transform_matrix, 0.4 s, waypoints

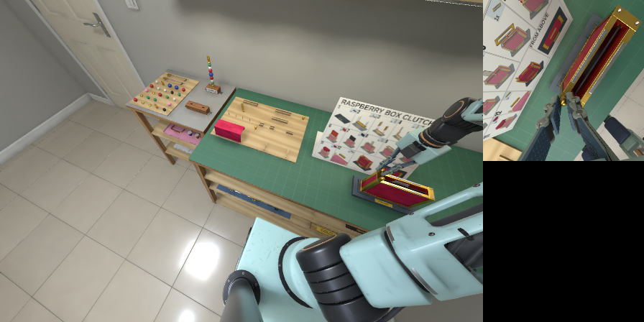R 488 -232 159, 0 -1 -100, -68 -73 0, 13. Base. Camera -18 163 719, 48 21 -85, 40 -91 0
matrix: 0.729 -0.684 -0.001 0.488 -0.684 -0.729 -0.006 -0.232 0.003 0.005 -1.000 0.159; gripper: 0.013
base: 0.000 0.000 0.000

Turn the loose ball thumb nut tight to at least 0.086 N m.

matrix: -0.112 -0.994 -0.002 0.489 -0.994 0.112 -0.007 -0.231 0.007 0.001 -1.000 0.160; gripper: 0.000
